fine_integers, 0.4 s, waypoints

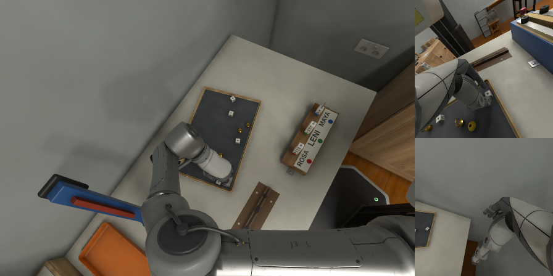R 623 -40 461, 0 0 -100, 100 0 0, 104, tips 9 -10 133, 25 112 135, 7 113 135, -11 113 131. L 456 413 36, -6 12 -99, 90 43 -1, 13, tips 15 -30 134, 16 -71 136, 7 -47 80, -10 -44 71. Camera 331 442 778, 34 -12 -93, -63 -77 -13
62310,-4008,46123,22214,22212,-46,10370,876,-997,13307,2490,11227,13491,653,11270,13534,-1139,11310,13134,45552,41284,3635,-16080,-25575,-1040,1261,1515,-3001,13445,1619,-7094,13610,686,-4668,7987,-1049,-4359,7098

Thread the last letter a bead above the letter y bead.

62376,-3994,46090,22215,22213,-26,10370,877,-994,13308,2491,11222,13493,655,11266,13535,-1140,11305,13136,45524,41228,2436,-16226,-25559,-1097,0,1652,-3728,13447,1764,-6062,13615,669,-4691,7999,-1050,-4334,7065
